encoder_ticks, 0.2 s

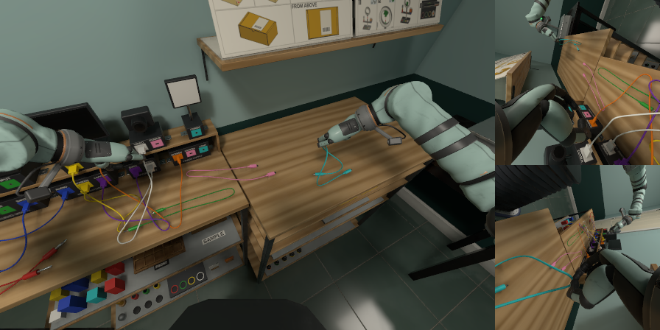R joints 54 59 -28 89 132 -89 -66, 552 -225 995, 47 18 -86, -36 93 0, 0, tips 15 31 91, 17 42 92, 6 38 53. L joints 103 106 -101 130 104 -36 -23, 440 293 1026, 40 17 -90, -37 93 1, 10, tips 14 -23 90, 15 -56 91, 6 -37 62. Torso joints 243. Base. Head 0 41. Camera 142 0 1366, 66 0 -75, 0 -100 0
2657,2722,1728,3056,3546,1037,1298,0,15,31,91,17,42,92,6,38,53,3221,3256,897,3533,3228,1640,1785,10,14,-23,90,15,-56,91,6,-37,62,243,0,0,2048,2048,2518

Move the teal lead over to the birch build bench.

2640,2691,1698,3093,3497,1074,1307,0,16,35,89,17,38,89,6,38,54,3222,3256,898,3533,3230,1639,1785,11,14,-23,90,15,-56,91,6,-37,62,243,0,0,2048,2048,2518
